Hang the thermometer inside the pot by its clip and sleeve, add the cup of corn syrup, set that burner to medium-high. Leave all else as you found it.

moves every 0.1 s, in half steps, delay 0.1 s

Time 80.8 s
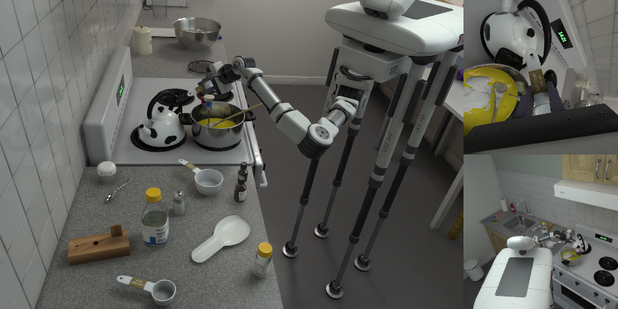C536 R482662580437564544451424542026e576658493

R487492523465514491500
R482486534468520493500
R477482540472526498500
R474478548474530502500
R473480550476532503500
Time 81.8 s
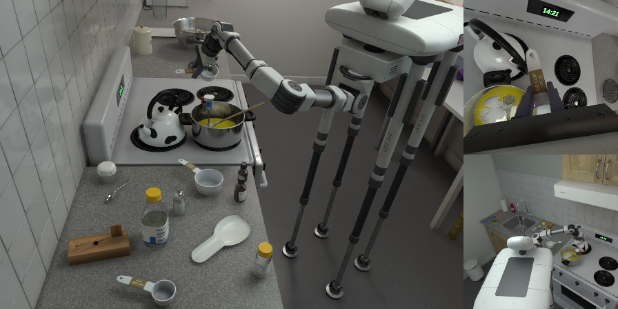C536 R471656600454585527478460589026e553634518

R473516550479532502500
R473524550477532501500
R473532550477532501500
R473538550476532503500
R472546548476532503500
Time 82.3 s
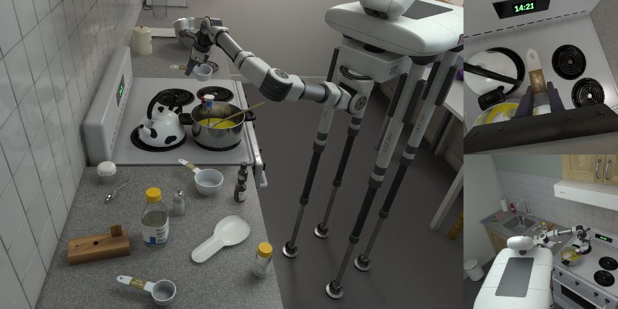C536 R464660613460589521506479598026e545633534

R474556548477530501500
R478578543482526502500
R482598534484522501500
R488610521490514500500
R495612511494506501500
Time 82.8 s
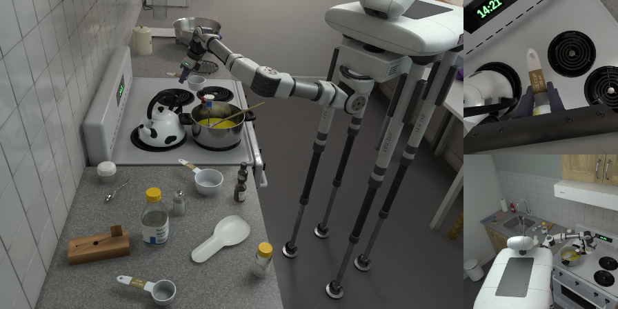C536 R458678625463592514530498595026e538639548

R499608504499502502500
R502600501
R501580498
R501560498
R500540500
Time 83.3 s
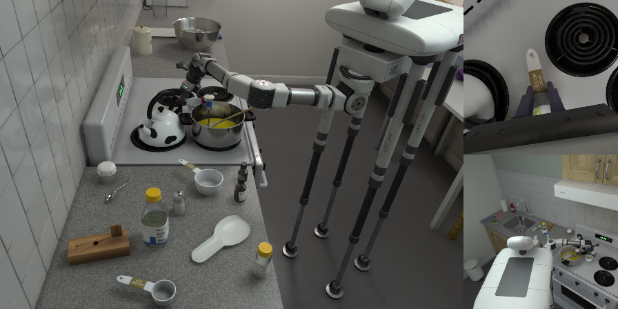C536 R457704626462592513533500594026e537651548

R500530500
R500516500
hold
hold
hold
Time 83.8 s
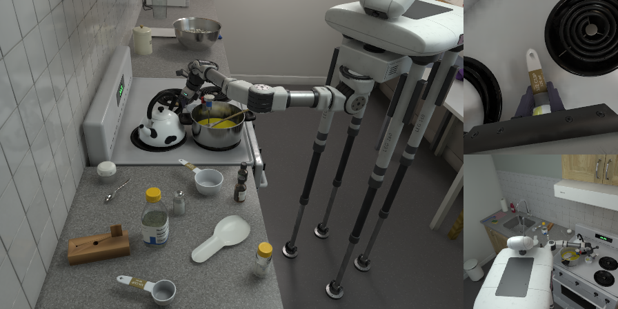C536 R457711626463592513533500594026e537654548

R500500500500500500518
hold
hold
hold
hold
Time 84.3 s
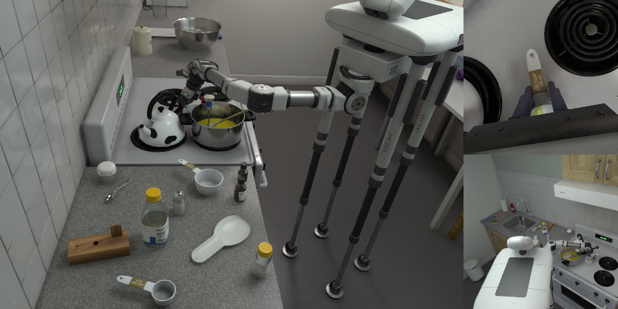C536 R457711626463592513533500594039e537654548

R500500500
hold
R500486500
R500470500
R500444500
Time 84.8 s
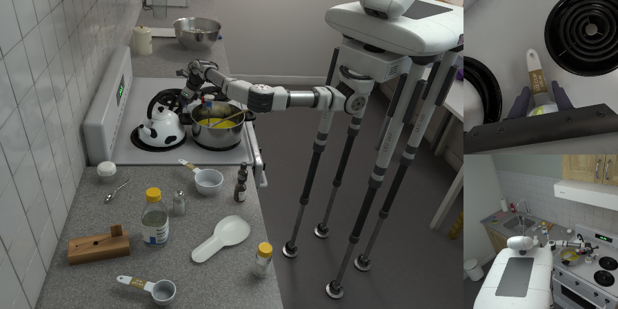C536 R457710626463592513533500594044e537654548

R500424500
R498404499
R498392499
R498386499
R500384500
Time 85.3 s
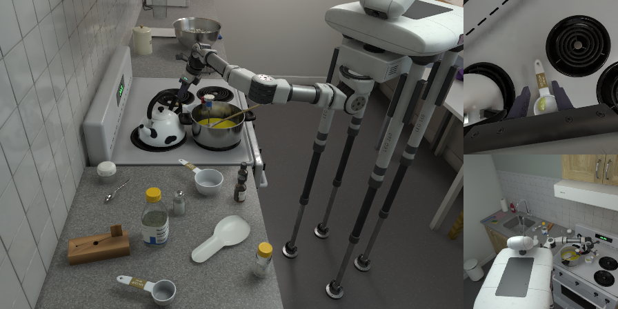C536 R457690626462592513533500594044e537644549

R499392502
R499404502
R500428500
R500450500
R500474500
